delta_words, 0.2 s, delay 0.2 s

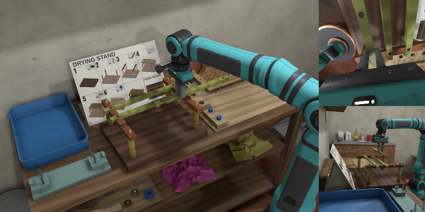R 55 760 1049, 1 100 1, -49 0 87, 19. Base. Camera 975, -2 62 79, 100 4 0

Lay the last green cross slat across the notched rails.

R left 94 up 3 near 60 tipnear 1 close 19 B500500500
